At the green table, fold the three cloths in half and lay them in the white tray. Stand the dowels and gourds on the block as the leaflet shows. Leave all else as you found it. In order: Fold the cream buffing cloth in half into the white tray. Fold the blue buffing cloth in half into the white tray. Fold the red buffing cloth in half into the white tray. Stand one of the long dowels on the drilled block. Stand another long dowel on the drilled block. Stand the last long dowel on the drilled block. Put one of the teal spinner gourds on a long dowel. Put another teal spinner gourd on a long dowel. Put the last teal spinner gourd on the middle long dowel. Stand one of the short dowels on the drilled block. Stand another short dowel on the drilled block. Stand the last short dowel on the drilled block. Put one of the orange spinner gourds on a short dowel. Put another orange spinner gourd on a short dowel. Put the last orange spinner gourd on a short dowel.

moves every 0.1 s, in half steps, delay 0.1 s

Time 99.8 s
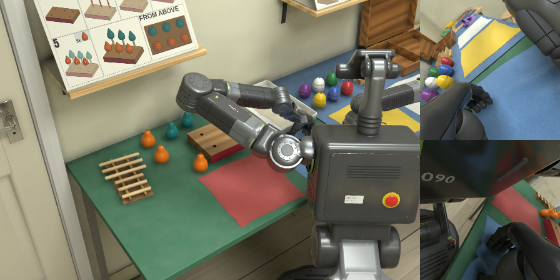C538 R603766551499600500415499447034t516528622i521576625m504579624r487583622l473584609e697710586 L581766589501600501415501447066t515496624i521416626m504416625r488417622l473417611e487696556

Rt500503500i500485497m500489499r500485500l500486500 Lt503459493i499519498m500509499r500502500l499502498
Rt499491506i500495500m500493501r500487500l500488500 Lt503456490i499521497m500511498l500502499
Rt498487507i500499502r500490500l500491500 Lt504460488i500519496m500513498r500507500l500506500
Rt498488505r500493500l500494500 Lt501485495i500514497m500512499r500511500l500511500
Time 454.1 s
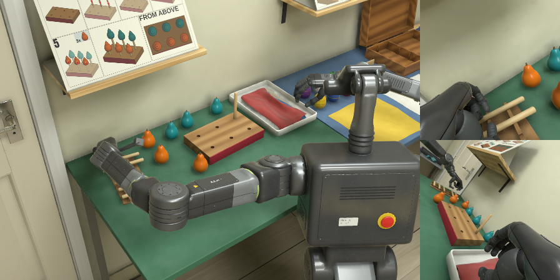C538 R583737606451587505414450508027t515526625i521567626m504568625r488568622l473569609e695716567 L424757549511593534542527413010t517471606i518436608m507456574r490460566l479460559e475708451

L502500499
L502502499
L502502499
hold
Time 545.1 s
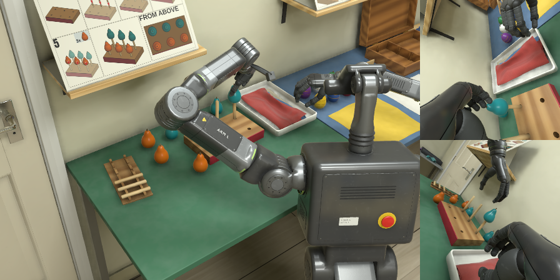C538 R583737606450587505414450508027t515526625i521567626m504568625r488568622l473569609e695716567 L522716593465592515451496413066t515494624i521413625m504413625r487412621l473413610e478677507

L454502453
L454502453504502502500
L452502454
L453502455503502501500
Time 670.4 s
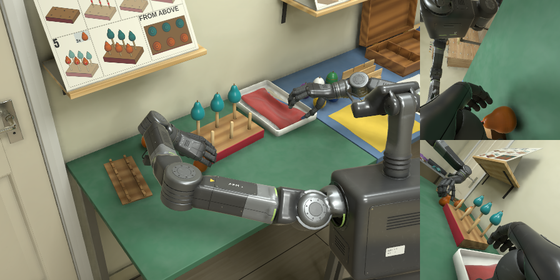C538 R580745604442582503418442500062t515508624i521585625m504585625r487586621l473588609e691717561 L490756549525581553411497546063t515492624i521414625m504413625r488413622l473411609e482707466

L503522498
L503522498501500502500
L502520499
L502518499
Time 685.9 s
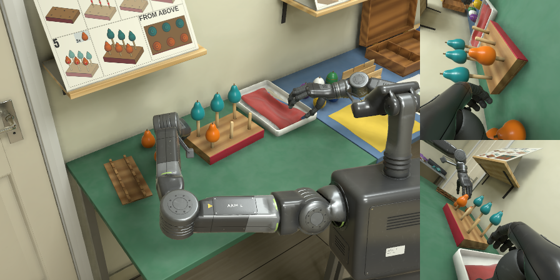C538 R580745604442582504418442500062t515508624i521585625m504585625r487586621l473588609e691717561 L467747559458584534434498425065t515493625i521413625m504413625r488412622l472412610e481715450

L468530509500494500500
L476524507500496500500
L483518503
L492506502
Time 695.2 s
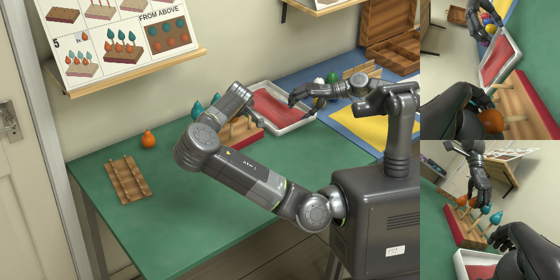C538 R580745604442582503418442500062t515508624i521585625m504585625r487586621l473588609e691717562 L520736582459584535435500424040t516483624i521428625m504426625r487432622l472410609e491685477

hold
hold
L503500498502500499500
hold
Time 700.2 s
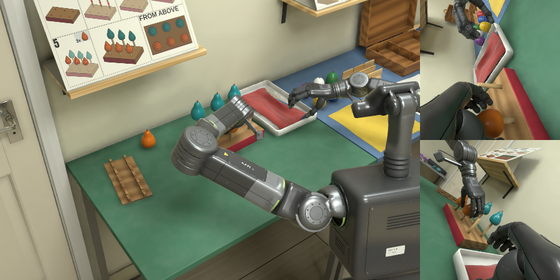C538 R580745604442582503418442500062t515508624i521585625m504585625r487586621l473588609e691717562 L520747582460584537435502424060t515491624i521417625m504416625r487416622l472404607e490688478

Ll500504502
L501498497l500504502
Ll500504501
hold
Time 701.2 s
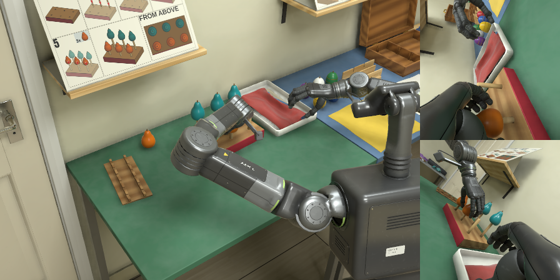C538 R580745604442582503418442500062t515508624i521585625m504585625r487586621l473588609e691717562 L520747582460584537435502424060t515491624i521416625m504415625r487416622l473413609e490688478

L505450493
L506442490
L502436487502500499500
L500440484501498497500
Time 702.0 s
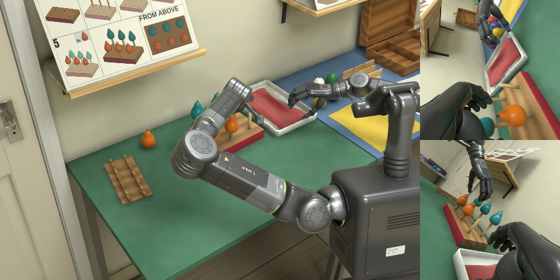C538 R580745604442582503418442500062t515508624i521585625m504585625r487586621l473588609e691717562 L518727577461584537436504424062t515492624i521414625m504415625r487414622l472412609e489685470

L452482468
L452486468500496500500
L449488467
L447494468
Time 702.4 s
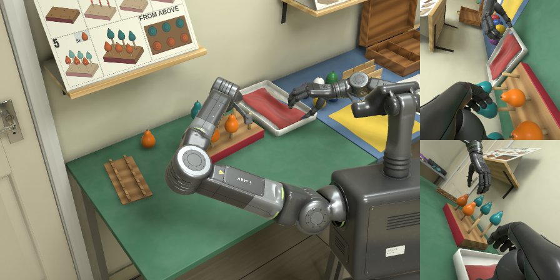C538 R580746604442582503418442500062t515508624i521585625m504585625r487586621l473588609e691717562 L508723571461584537437505423062t515492624i521414625m504415625r487414622l472412609e486691462

L449500472498498501500
L447502475498496501500
L447506480498496501500
L446508483
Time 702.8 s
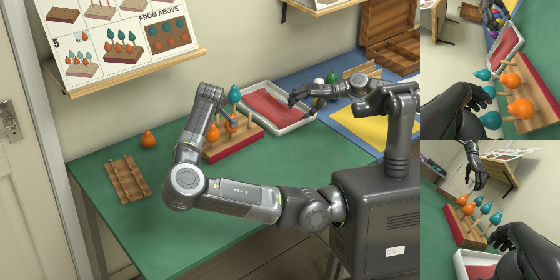C538 R580745604442582503418442500062t515508624i521585625m504585625r487586621l473588609e691717562 L497723565460584536438504422062t515492624i521414625m504415625r487414622l472412609e483699456

L445512485498498501500
L445514488498496501500
L444516491
L444518495
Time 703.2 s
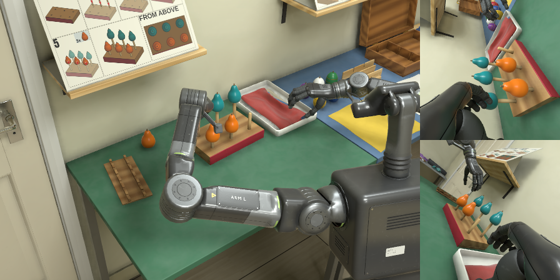C538 R580745604442582503418442500062t515508624i521585625m504585625r487586621l473588609e691717562 L485726562460585534440504420062t515492624i521414625m504415625r487414622l472412609e482705453

L446520499499498503500
L447522505499496503500
L451524512498496501500
L454528517498496501500
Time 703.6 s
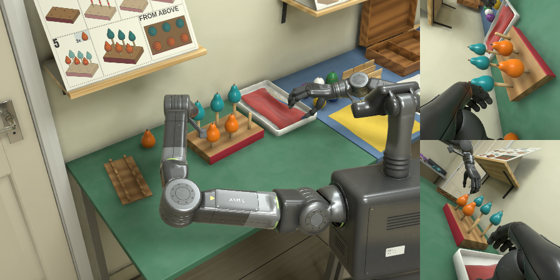C538 R580745604442582503418442500062t515508624i521585625m504585625r487586621l473588609e691717562 L473731562458585533441503419062t515492624i521414625m504415625r487414622l472412609e481708453

L457528522499496503500
L459530526499496503500
L463532528498496501500
L464534530498496501500
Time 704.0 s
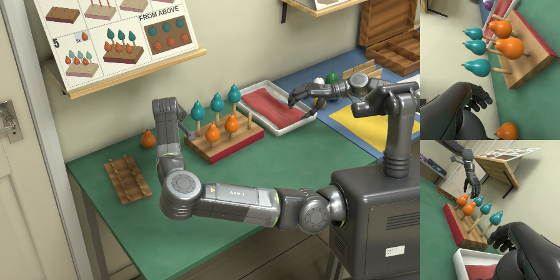C538 R580746604442582504418442500062t515508624i521585625m504585625r487586621l473588609e691717562 L464738566457585531443501418062t515492624i521414625m504415625r487414622l472412609e482704457

L465532532
L465532532499498503500
L467532531499496503500
L468532532499496503500
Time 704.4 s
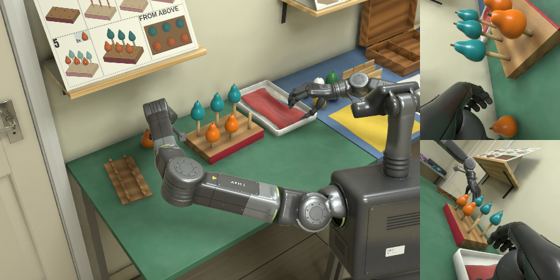C538 R580746604442582504418442500062t515508624i521585625m504585625r487586621l473588609e692717562 L456745573456585529445500417062t515492624i521414625m504415625r487414622l472412609e483702466

L469532534499496503500
L471532533
L477526525498498501500
L484516516
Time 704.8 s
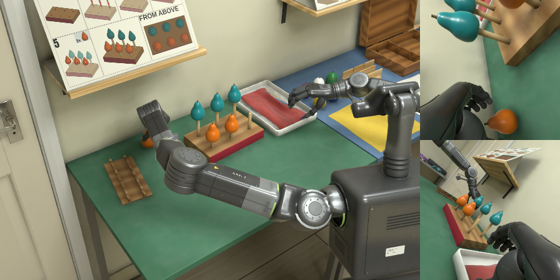C538 R580746604442582504418442500062t515508624i521585625m504585625r487586621l473588609e692717562 L448753580454585527447498415062t515492624i521414625m504415625r487414622l472412609e484702477

L493506508
hold
L503496498
hold
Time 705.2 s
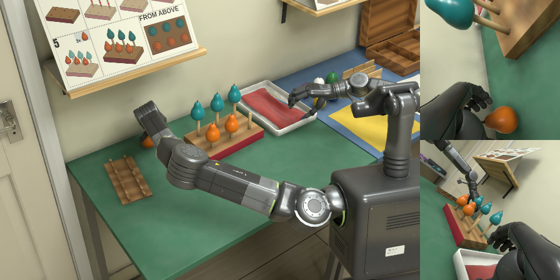C538 R580745604442582504418442500062t515508624i521585625m504585625r487586621l473588609e692717561 L446756583454585526447497415062t515492624i521414625m504415625r487414622l472412609e485704481

hold
L502506496
L502516496
L502522496501498502500
L503522498
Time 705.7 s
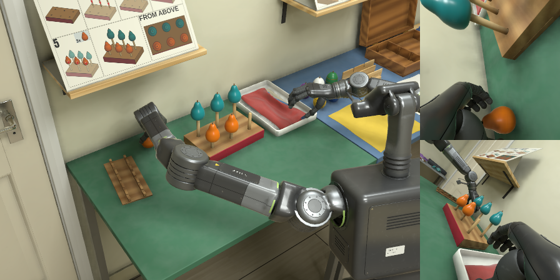C538 R580745604442582503418442500062t515508624i521585625m504585625r487586621l473588609e692717562 L446758583454585526447497415062t515492624i521414625m504415625r487414622l472412609e485704481

L504522495
L502520496
L502512496
hold
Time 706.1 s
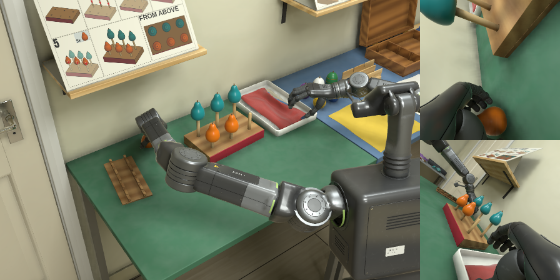C538 R580745604442582503418442500062t515508624i521585625m504585625r487586621l473588609e692717562 L446763582453585526448497414062t515492624i521414625m504415625r487414622l472412609e484706480

L503496498
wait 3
Lt500497500i500504500m500503500r500503500l500504500
Lt500495500i500506500m500505500r500505500l500506500
Lm500505500
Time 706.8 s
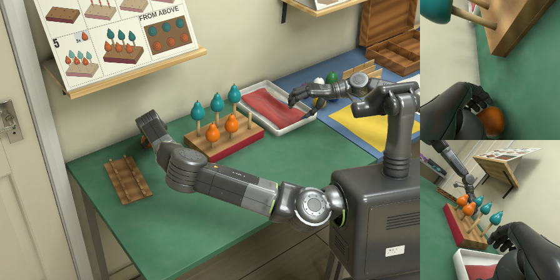C538 R580745604442582503418442500062t515508624i521585625m504585625r487586621l473588609e692717562 L446763582453585526448497415060t515491624i521416625m504416625r487415622l473415609e484706480

Lt500495500i500505500m500505500r500505500l500506500
Lt500496500i500505500m500505500r500505500l500506500
Lt500496500i500505500m500505500r500505500l500506500
Lt500496500i500505500m500505500r500505500l500506500
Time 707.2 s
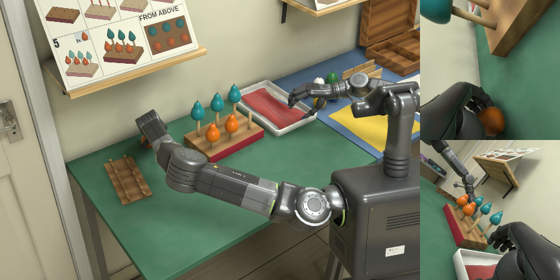C538 R580745604442582503418442500062t515508624i521585625m504585625r487586621l473588609e692717562 L446763582453585526448497415048t515485624i521423625m504422625r487421622l472422609e484706480

Lt500496500i500504500m500505500r500505500l500506500
Lt499500500i500499500m500501500r500506500l500503500
Lt500495499i500501500m500501499
Lt500490499i500503500m500502499
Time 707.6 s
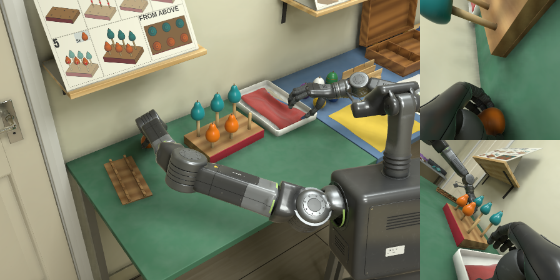C538 R580745604442582503418442500062t515508624i521585625m504585625r487586621l473588609e692717562 L446763582453585526448497415045t515485625i521425625m504425626r487428622l472428609e484706480

Lt501487498i500506499m500503499
Lt501490499m500504499
Lt501489498i500507499m500506499r500502500l500502500
hold
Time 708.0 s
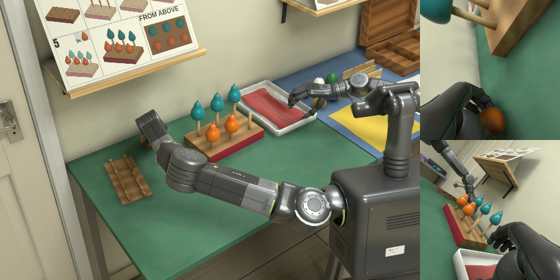C538 R580745604442582503418442500062t515508624i521585625m504585625r487586621l473588609e692717562 L446763582453585526448497415042t515482624i521426625m504424625r487429622l472428609e484706480

Lr500502500
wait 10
L503484498
L505468497
L508452493
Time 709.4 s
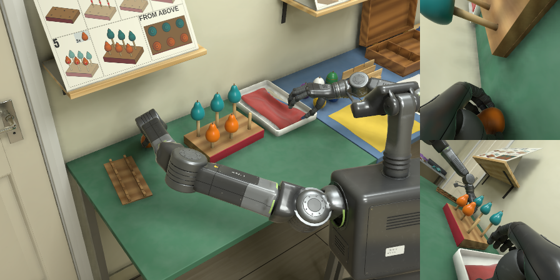C538 R580746604442582503418442500062t515508624i521585625m504585625r487586621l473588609e692717562 L446762582453585526448497415042t516482624i521426625m504425626r487432622l472430609e484706480

L510444490
L515444482
L523448475498502501500
L530452471
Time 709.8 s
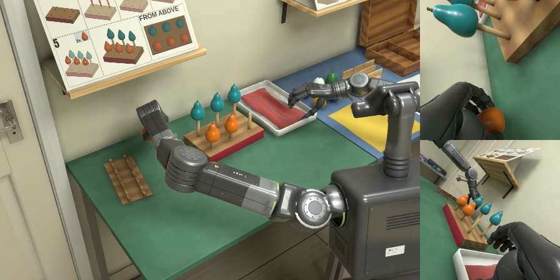C538 R580745604442582503418442500062t515508624i521585625m504585625r487586621l473588609e692717561 L448752580453584526448497415042t516482624i521426625m504425625r487432622l472430609e484702477

L533456469500502500500
L536458470
L538460469
L540462470499502498500
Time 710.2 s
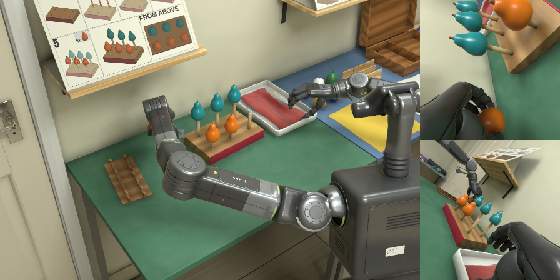C538 R580745604442582503418442500062t515508624i521585625m504585625r487586621l473588609e692717562 L455743574453584527447497415042t516482624i521426625m504425625r487432622l472430609e484700468

L542464469
L542466469500502500500
L544464472
L546464476500502500500
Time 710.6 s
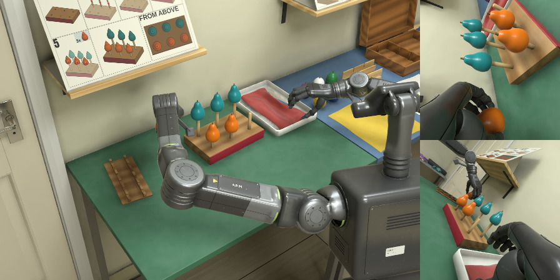C538 R580746604442582503418442500062t515508624i521585625m504585625r487586621l473588609e692717562 L463736568454584527446497416041t516482624i521426625m504425625r487432622l472430609e483700461

L546464480
L549466485
L551466489500502500500
L553468492
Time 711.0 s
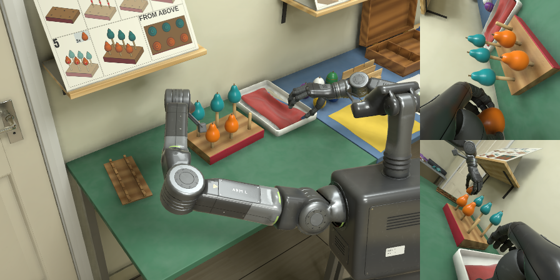C538 R580745604442582503418442500062t515508624i521585625m504585625r487586621l473588609e691717562 L472730565454584528445497416041t516482624i521427625m504425625r487432622l472430609e483700457

L555470496
L557472499497502499500
L557476502e507478512
L558478508500502500500
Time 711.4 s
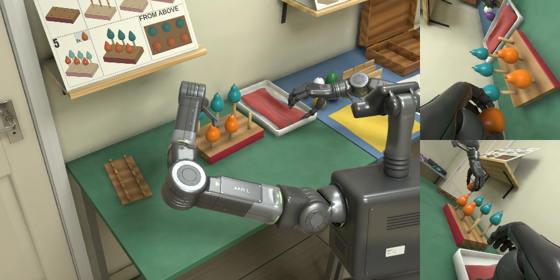C538 R580745604442582503418442500062t515508624i521585625m504585625r487586621l473588609e691717562 L483724564454585527444497417041t516482624i521427625m504425625r487432622l472430609e484697456

L555484512
L557488518
L555492524500502500500
L554494526
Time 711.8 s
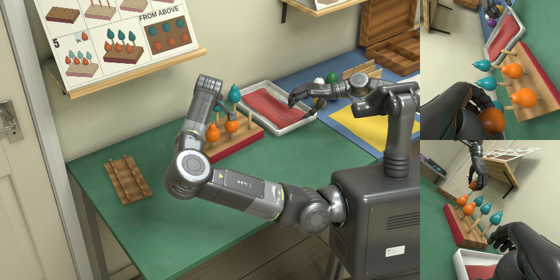C538 R580745604442582503418442500062t515508624i521585625m504585625r487586621l473588609e691717562 L495722568454585528443496418041t516482624i521427625m504425625r487432622l472430609e486691460

L553494527502502499500
L551494528
L551494528500502500500
L554496529500502500500
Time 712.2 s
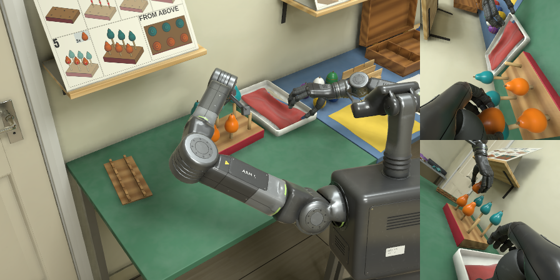C538 R580746604443582503418442500062t515508624i521585625m504585625r487586621l473588609e691717562 L505721574455585528443497418041t516482624i521427625m504425625r487432622l472430609e490684466

L554496529
L552496530
L551496528
L551500528500502500500
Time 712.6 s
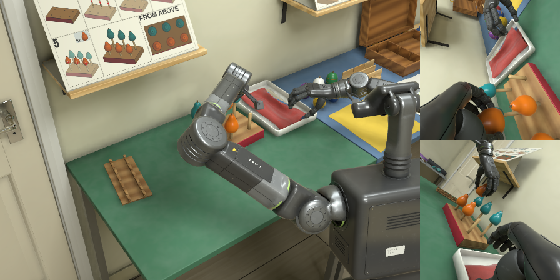C538 R580745604442582503418442500062t515508624i521585625m504585625r487586621l473588609e691717562 L516721581455585528442497419041t516482624i521427625m504425625r487432622l472430609e495677474

L550504527
L549514525
L549520525502502499500
L546526524e516502544
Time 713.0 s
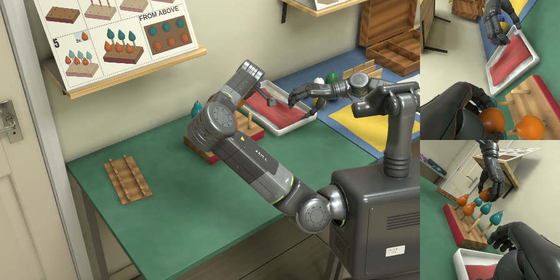C538 R580745604442582503418442500062t515508624i521585625m504585625r487586621l473588609e691717562 L526723586455585529441496419041t516482624i521427625m504425625r487432622l472430609e501673481

L543528523e508514546
L537534525501502502500t499489499m501506499e505522548
L533536525e504526546
L523530519e500526537
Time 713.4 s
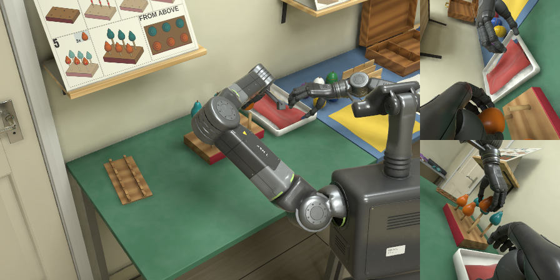C538 R580745604442582504418442500062t515508624i521585625m504585625r487586621l473588609e691717561 L534730592455584529440496420041t515482624i521427625m504425626r487432622l472430609e503674490

L516520512e499522526
L507508505e501510513
hold
Lt501488498i499506499
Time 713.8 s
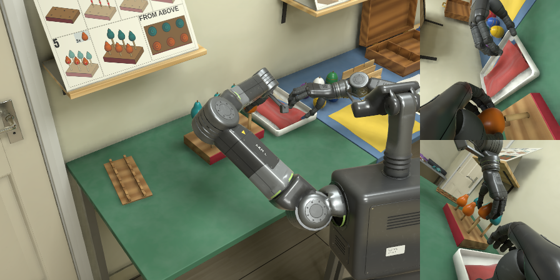C538 R580746604442582503418442500062t515508624i521585625m504585625r487586621l473588609e691717561 L536734595455584530440497420041t515483625i521427625m504425626r487432622l472430609e503678495

hold
hold
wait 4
L501500497
L503504498e495514507
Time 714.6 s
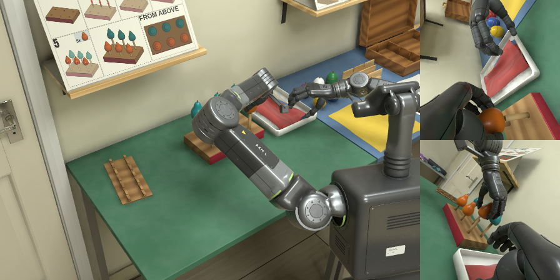C538 R580745604442582503418442500062t515508624i521585625m504585625r487586621l473588609e691717561 L536734595455584530440497420041t515482625i521427625m504425626r487432622l472430609e503678495

L503506498e492520509
L503506498e492520509
L503504498501500502500
L505506497t502488498
